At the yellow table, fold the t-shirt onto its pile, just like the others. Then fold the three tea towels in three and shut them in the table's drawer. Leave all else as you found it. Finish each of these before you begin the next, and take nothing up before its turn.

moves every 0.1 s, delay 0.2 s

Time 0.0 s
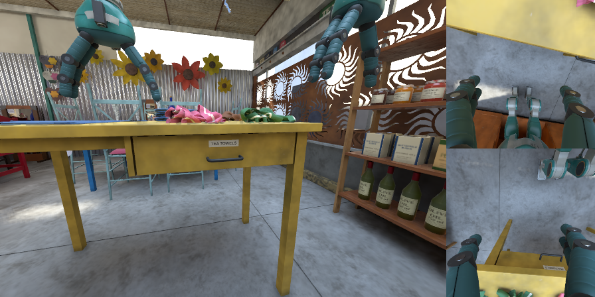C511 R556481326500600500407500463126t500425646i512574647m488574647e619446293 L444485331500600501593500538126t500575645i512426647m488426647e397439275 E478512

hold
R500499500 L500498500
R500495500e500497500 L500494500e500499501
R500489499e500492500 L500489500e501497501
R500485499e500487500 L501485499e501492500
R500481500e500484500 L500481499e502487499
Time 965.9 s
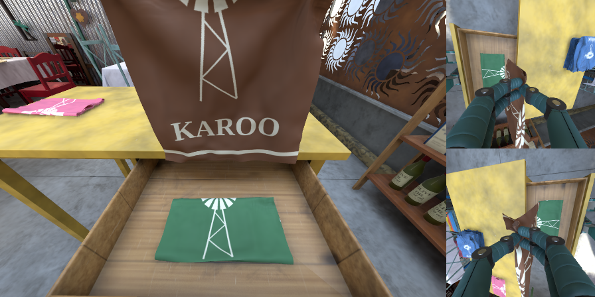C538 R529486310500595531501531405000t500491646i512504646m488504647e592408259 L469485309500595531500469595000t500505646i512495646m488494647e403412261 E500538

R500500500
hold
hold
hold
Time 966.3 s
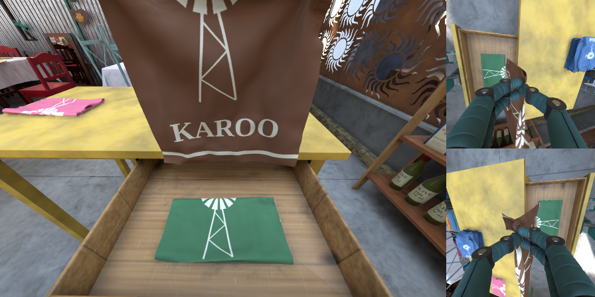C538 R528486309500595531501531405000t500491646i512504646m488504647e592408259 L469485309500595531500469595000t500505646i512495646m488494647e403412261 E500538

hold
hold
hold
hold
hold
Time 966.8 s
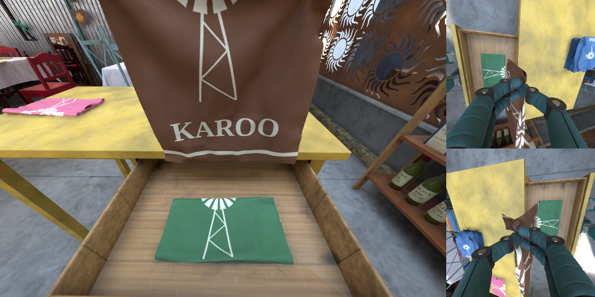C538 R528486310500595531500531405000t500491646i512504646m488504647e592408259 L469485309500595531500469595000t500505646i512495646m488494647e403412261 E500538

hold
hold
R500502497 L500502497e501497498
R500505493499500500500 L499505493499500500500
R500507488498500500500 L499507488498500500500
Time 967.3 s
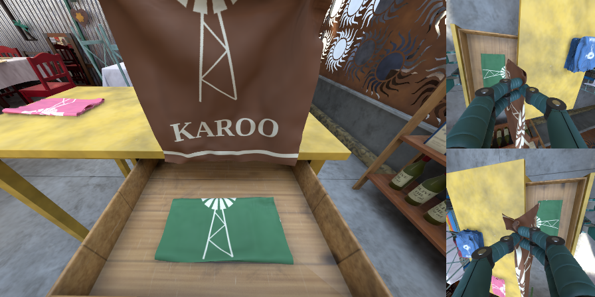C538 R528486309500595531500531405000t500491646i512504646m488504647e592408259 L469485309500595531500469595000t500505646i512495646m488494647e403412261 E500538

R499510485498500500500 L499510485498500500500
R499514481497500500500 L499513481497500500500
R499517478496500500500e500498499 L499516478496500500500
R499518477496500500500 L499518477496500500500
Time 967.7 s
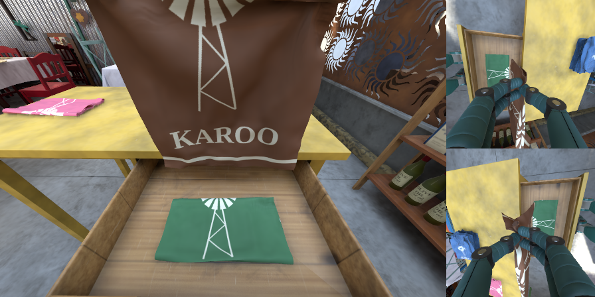C538 R528492301500596527500527404000t500491646i512504646m488504647e592408259 L469490301500596527500473596000t500505646i512495646m488494647e402412260 E500538

R499518477496500500500 L498518477496500500500
R498519477496500500500 L498519477496500500500
R498519478495500500500 L498519478495500500500e500502502
R498520479495500500500 L498520478495500500500
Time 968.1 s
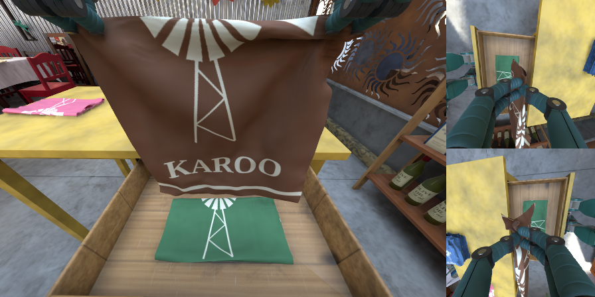C538 R527499292500598522500522402000t500491646i512504646m488504647e591408260 L468498292500598522500478598000t500505646i512495646m488494647e401414261 E500538

R499521479495500500500 L499520479495500500500
R499522480495500500500 L498521481495500500500
R499522483495500500500 L499522483495500500500
R500521488496500500500 L499521487496500500500
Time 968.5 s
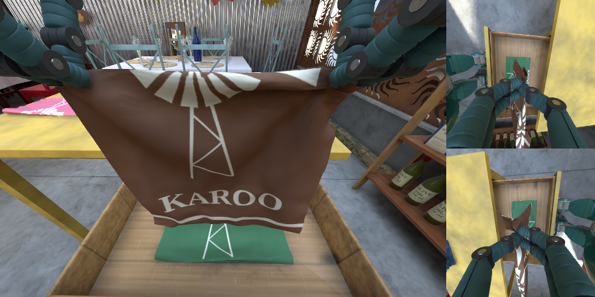C538 R527509282500599514500514401000t500492646i512504646m488504647e589410264 L467508282500599514500486599000t500505646i512495646m488494647e402416263 E500538

R500518491 L500519491
R500514494499500500500e494503506 L500514494499500500500
R500510496e495502504 L500510496499500500500
R500505498499500500500e499501502 L500505498
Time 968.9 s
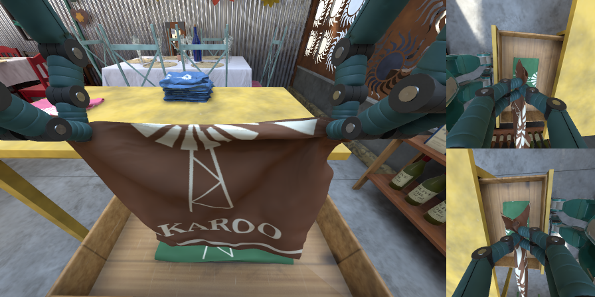C538 R527516279500599511500511401000t500492646i512504646m488504647e586413267 L467515278500599511500489599000t500505646i512495646m488494647e403419267 E500538

hold
hold
hold
hold
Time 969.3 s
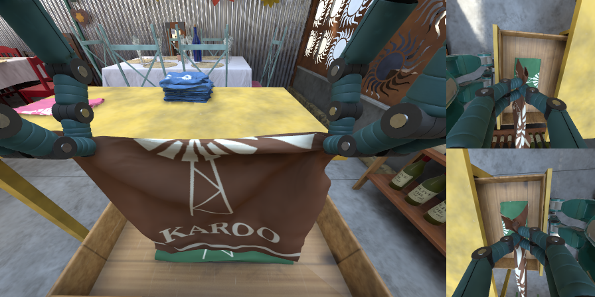C538 R527517278500599510500510401000t500492646i512504646m488504647e586414268 L467516278500599510500490599000t500505646i512495646m488494647e403420268 E500538

hold
hold
hold
hold
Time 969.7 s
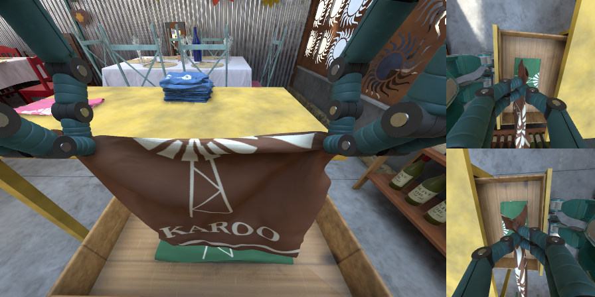C538 R527517278500599510500510401000t500492646i512504646m488504647e586414268 L467516278500599510500490599000t500505646i512495646m488494647e403420268 E500538

hold
hold
hold
hold
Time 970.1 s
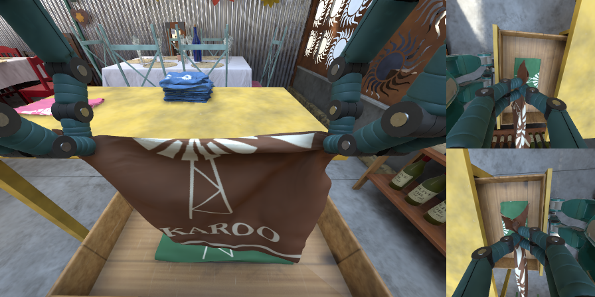C538 R527517278500599510500510401000t500492646i512504646m488504647e586414268 L467516278500599510500490599000t500505646i512495646m488494647e403420268 E500538

hold
hold
hold
hold
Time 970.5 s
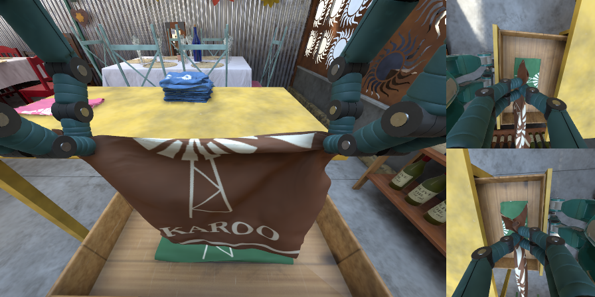C538 R527517278500599510500510401000t500492646i512504646m488504647e586414268 L467516278500599510500490599000t500505646i512495646m488494647e403420268 E500538

hold
hold
hold
R500500501500499500500 L500500498500499500500
R500500501500498500500 L500500496500498500500
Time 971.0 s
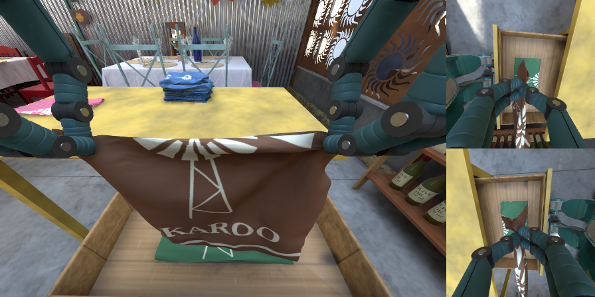C538 R527517278500599510501510401000t500492646i512504646m488504647e586414268 L467516278500599510499490599000t500505646i512495646m488494647e403420268 E500538

R500501501500497500500 L500500493499497500500
R500501502499497500500 L501500490499497500500
R499503502499495500500 L501500488499495500500e505495499
R499505502499493500500 L501501486498493500500
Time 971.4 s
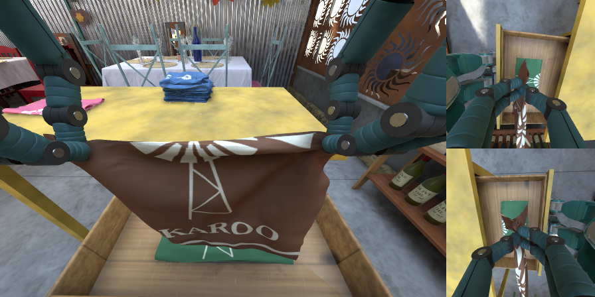C538 R527518279500600510504510401000t500492646i512504646m488504647e586414268 L467516275500600510496490599000t500505646i512495646m488494647e404419268 E500538

R500509502498493500500 L500504489498493500500
R500513501498494500500 L500507493498493500500
R500515500 L500511498
R500514500500500500500 L500513502500500500500
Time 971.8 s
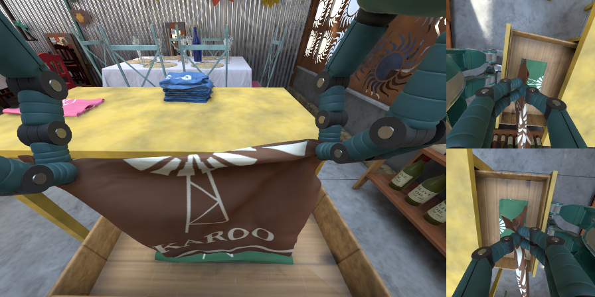C538 R526522279499600507515507401000t500492646i512504646m488504647e586418271 L468518270499600507485493599000t500505646i512495646m488494647e406419268 E500538

R500510502500503500500 L499510508500503500500
R500506505501504500500 L499504514501505500500
R501503507501504500500 L499501516501505500500
R501502508501504500500 L499501516501504500500
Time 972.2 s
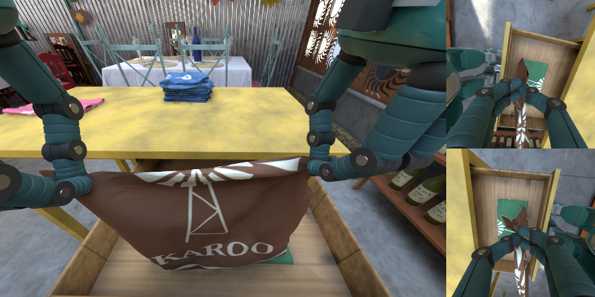C538 R526526280499600507511507401000t500492646i512504646m488504647e584420273 L467522274499600507489493599000t500505646i512495646m488494647e406422270 E500538

R500502508501504500500 L500502516501503500500
R500502508501503500500 L500502516501503500500e501500501
R501502509501503500500 L500502515501503500500
R501502510501503500500 L500501516502502500500
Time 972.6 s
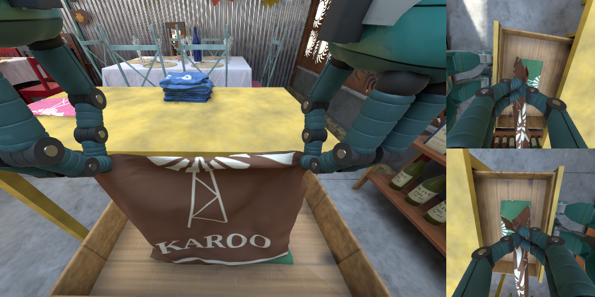C538 R526527284500600509506509401000t500492646i512504646m488504647e584421274 L467523281500600508494492599000t500505646i512495646m488494647e406423271 E500538

R500502510502502500500e497500501 L500502516502502500500
R500503511502502500500e497501502 L500502516502503500500
R500503512502502500500e498502502 L500503515502502500500
R501505512502502500500e498503503 L500504515502501500500
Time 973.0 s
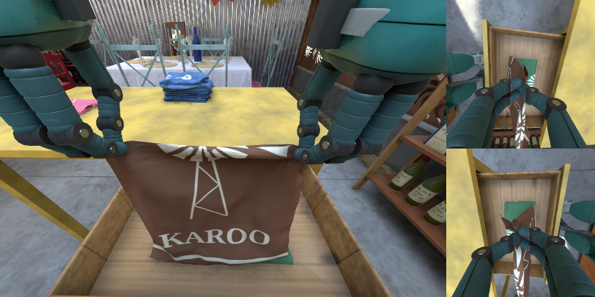C538 R527528289500599511502511401000t500492646i512504646m488504647e583422275 L467523288500599511498489599000t500505646i512495646m488494647e406424272 E500538

R500504513e498504503 L501503516502501500500
R500506513502500500500e498505504 L500505514502501500500
R500505514503500500500e498504503 L500505514503500500500
R500506514e498504503 L500506513503500500500
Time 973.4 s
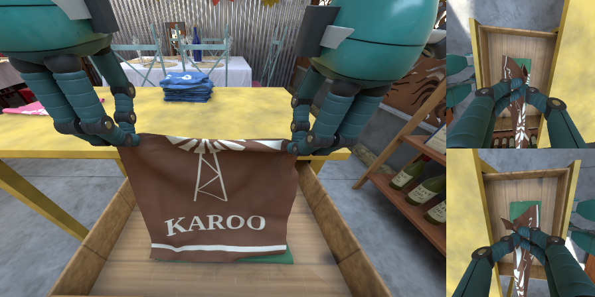C538 R527530295500599514501514401000t500492646i512504646m488504647e582423276 L467525295500599514500486599000t500505646i512495646m488494647e407426273 E500538

R500505512502500501500 L501506512
R500505509 L500505509501500500500
R501504507501500500500 L500504506
R500502506 L500502504501500500500
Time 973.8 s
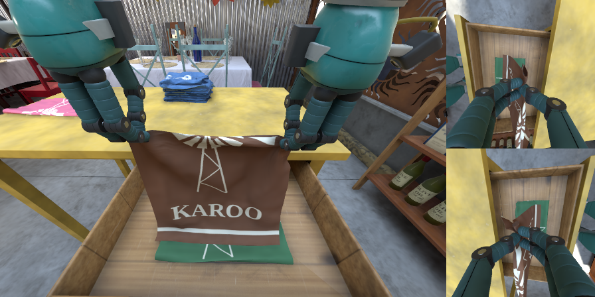C538 R527533300499599516501516401000t500492646i512504646m488504647e582426277 L467528300500599517499483599000t500505646i512495646m488494647e408428275 E500538

R500501503501500500500 L500501503
hold
hold
hold
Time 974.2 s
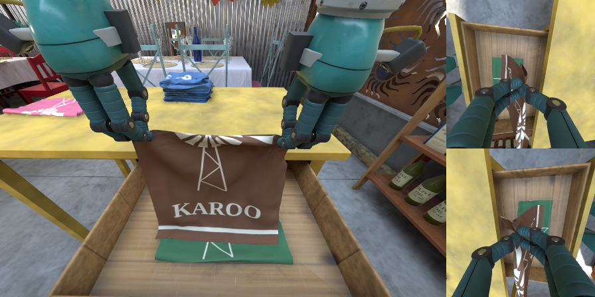C538 R527533301500598517501517402000t500492646i512504646m488504647e582426278 L467528301500599517500483599000t500505646i512495646m488494647e408429275 E500538

hold
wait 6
R500501502 L500501502
R500502504 L500503504501500500500
R499505507501500500500 L500505507
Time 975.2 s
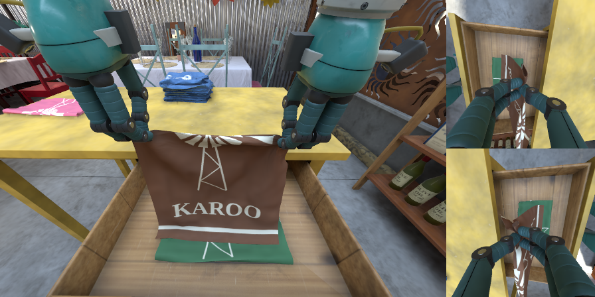C538 R527533301500598517501517402000t500492646i512504646m488504647e582427278 L468528301500598517500483598000t500505646i512495646m488494647e408429275 E500538

R499506509502501500500 L499506510501500500500
R499508512502501500500 L499508513502501500500
R499510514503501500500 L499510515503501500500
R499512514 L499512515503501500500
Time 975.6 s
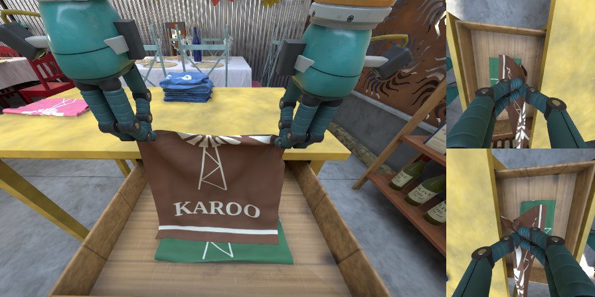C538 R527535304500598519500519402000t500492646i512504646m488504647e581429279 L467530304500598519500481598000t500505646i512495646m488494647e409431277 E500538

R499512513503500500500 L499512515503501500500
R500512513503501500500 L500512514503501500500
R500512513503501500500 L500512514503500500500
R499513512503501500500e493508506 L499513514503500500500e506507506
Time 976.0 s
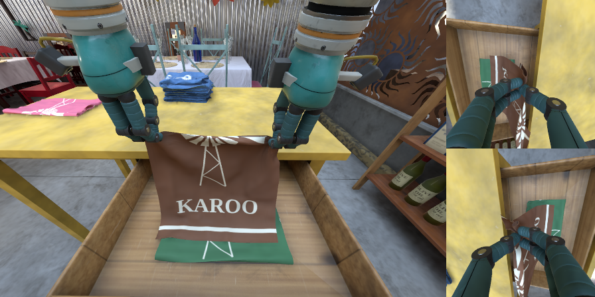C538 R526541310500597523499523403000t500492646i512504646m488504647e578433282 L467536311500597523501477597000t500505646i512495646m488494647e410435279 E500538

R499514512503500500500 L499514513503501500500
R499514512503500500500 L500514513503501500500
R500513511503501500500 L500513512503501500500
R500515509503501500500 L500515510503501500500
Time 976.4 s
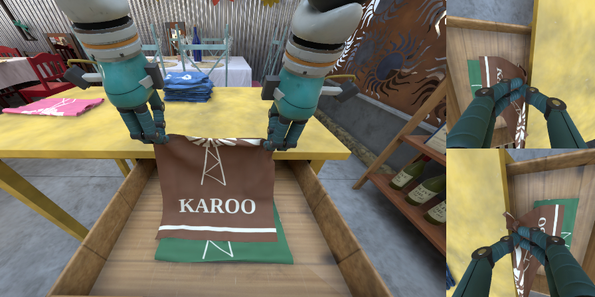C538 R526546316500596527498527404000t500492646i512504646m488504647e576437284 L467541317500596527502473596000t500505646i512495646m488494647e412439282 E500538

R500517507502501500500 L500517509
R500517506502501500500 L499518507502500499500
R499517504 L500518506
R499518503502500500500e494513504 L500518504502501500500
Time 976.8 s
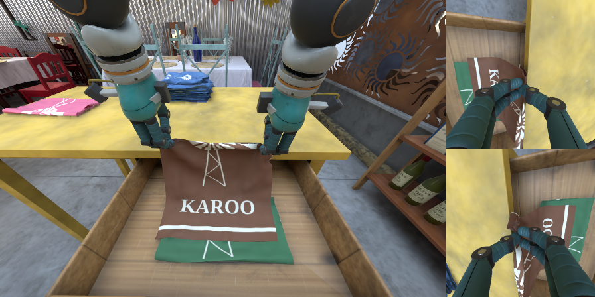C538 R526554320501595531497531405000t500492646i512504646m488504647e574444287 L467549322501595531503469595000t500505646i512495646m488494647e413445284 E500538

R500518502e494512503 L500518503
R500518500500501500500 L500519501
R500517499 L500519499
R500515498 L500516497499500500500e504510503
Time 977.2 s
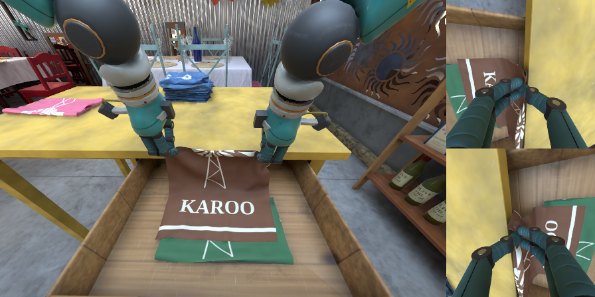C538 R526561321501595532497532405000t500492646i512504646m488504647e572450288 L467556323501595532504468595000t500505646i512495646m488494647e415451285 E500538

R500511497 L500512497e504506503
R501508497499500500500 L500509497
R500506498 L500507497
R500502500 L500503499
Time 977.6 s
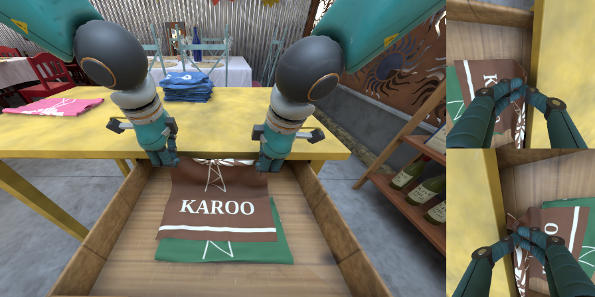C538 R526567320501595531496531405000t500492646i512504646m488504647e571454289 L467563322501595531504469595000t500505646i512495646m488494647e416455287 E500538

L500501500499500500500
hold
hold
hold
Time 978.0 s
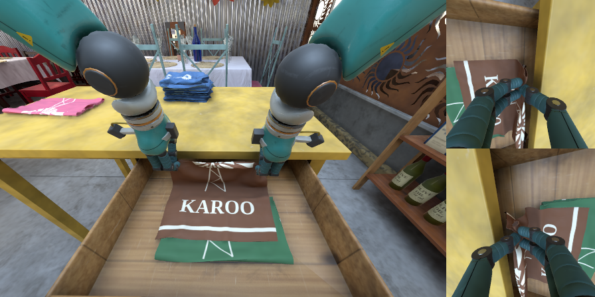C538 R526567320501595531496531405000t500492646i512504646m488504647e571454289 L467564322501595531504469595000t500505646i512495646m488494647e417455287 E500538

hold
R500500500
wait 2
R500500499
R500500498499500500500 L500500498499500500500
R500499496497500500500 L500500495498500500500
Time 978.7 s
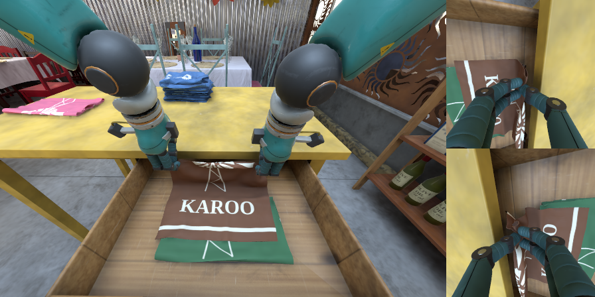C538 R526567320501595531496531405000t500492646i512504646m488504647e571455289 L467564322501595531504469595000t500505646i512495646m488494647e417455287 E500538

R500499493496499500500 L500499492496499500500
R500499491496499501500 L500499489496499500500
R500501488496499501500 L500501486496499500500
R500502485496499500500e499498499 L500503484496499500500
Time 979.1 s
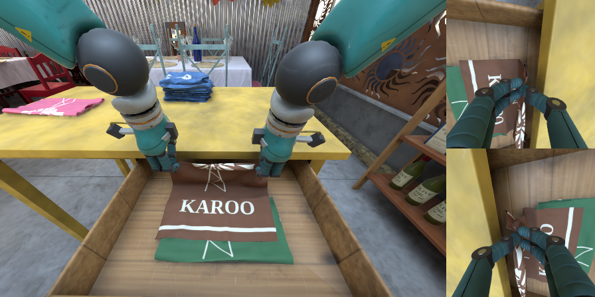C538 R526567317501597526497526404000t500492646i512504646m488504647e572454289 L467563319501597526503474596000t500505646i512495646m488494647e416455287 E500538

R500504484497499500500e498499500 L500505483496499500500
R500505486497499500500 L500506483497499500500
R500508485496499500500 L500509482497499500500
R500506486497499500500 L500507484497499500500e502503501
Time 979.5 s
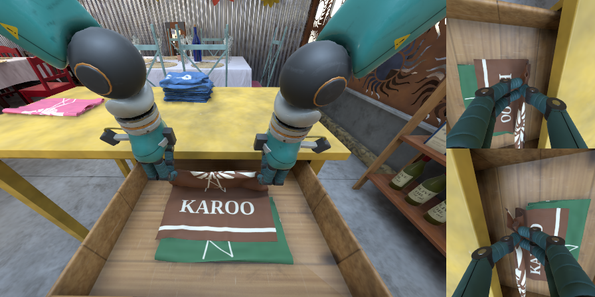C538 R526569310500598521498521402000t500492646i512504646m488504647e572454289 L467566311501598521502479598000t500505646i512495646m488494647e416456286 E500538

R500507486498499500500 L500509485
R500509486498500500500 L500510486498500500500
R500510488497500500500 L500512486497500500500
R500511489 L500513487497500500500
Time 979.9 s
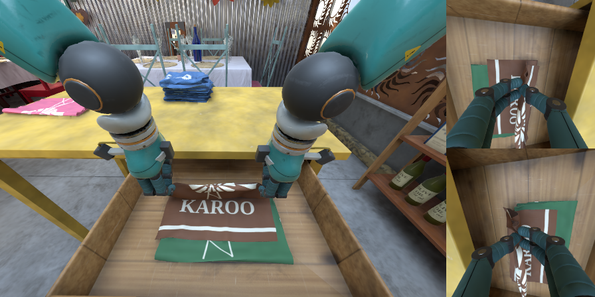C538 R526572304500598517499517402000t500492646i512504646m488504647e572456289 L467569305500598517501483598000t500505646i512495646m488494647e416458287 E500538

R500512490498499500500 L500514489
R500513490498499500500 L500514490498499500500
R500513492498500500500e496509501 L500515491498499500500
R500514493498500500500 L500516492498500500500
